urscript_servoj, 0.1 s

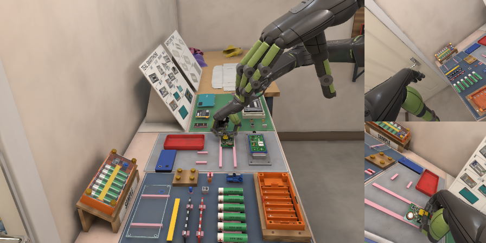R joints 67 62 -81 110 -131 56 -116, 509 -248 858, -1 15 -99, 100 -5 -2, 2, tips 17 34 106, 18 58 108, 6 44 71, -10 40 63, -21 39 57. L joints 126 63 -82 111 92 -97 48, 420 274 1214, 0 0 -100, -100 0 0, 96, tips 15 12 123, 21 -106 124, 4 -106 125, -13 -107 122, -28 -104 102. Torso joints 397. Base. Camera 507 700 1368, 14 -90 -42, -99 -12 -7
servoj([1.1750, 1.0763, -1.4212, 1.9117, -2.2880, 0.9765, -2.0318]) # right
rq_move(249) # right
set_thumb([0.017, 0.034, 0.106]) # right
set_index([0.018, 0.058, 0.108]) # right
set_middle([0.006, 0.044, 0.071]) # right
set_ring([-0.010, 0.040, 0.063]) # right
set_little([-0.021, 0.039, 0.057]) # right
servoj([2.2039, 1.0966, -1.4250, 1.9343, 1.6141, -1.6981, 0.8416]) # left
rq_move(0) # left
set_thumb([0.015, 0.012, 0.123]) # left
set_index([0.021, -0.106, 0.124]) # left
set_middle([0.004, -0.106, 0.125]) # left
set_ring([-0.013, -0.107, 0.122]) # left
set_little([-0.028, -0.104, 0.102]) # left
set_torso([0.397])
set_base([0.000, 0.000, 0.0000])

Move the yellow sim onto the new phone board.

servoj([1.1968, 1.0842, -1.4155, 2.0432, -2.3038, 1.1085, -1.9590]) # right
rq_move(254) # right
set_thumb([0.017, 0.035, 0.105]) # right
set_index([0.018, 0.057, 0.107]) # right
set_middle([0.006, 0.043, 0.071]) # right
set_base([0.000, 0.000, 0.0001])
